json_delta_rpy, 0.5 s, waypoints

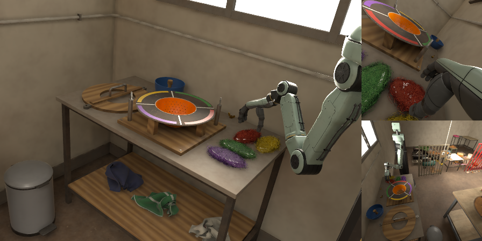R 482 -260 82, 1 1 -100, 99 -17 1, 88, tips 20 2 148, 27 109 150, 5 110 150, -16 110 146. Base. Camera -39 1146 777, 49 -75 -45, -79 -60 13

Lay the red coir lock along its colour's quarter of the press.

{"arm": {"position": {"x": -1.3, "y": -2.0, "z": -10.7}, "rotation": {"roll": -0.1, "pitch": 0.0, "yaw": -0.5}, "thumb": {"thumb_x": 0.1, "thumb_y": 0.5, "thumb_z": 0.0}, "index": {"index_x": 0.0, "index_y": -0.4, "index_z": 0.0}, "middle": {"middle_x": 0.0, "middle_y": 0.2, "middle_z": 0.0}, "ring": {"ring_x": 0.0, "ring_y": -0.5, "ring_z": 0.0}}, "base": {"forward": -0.2, "left": 0.0, "turn_left": 0.0}}
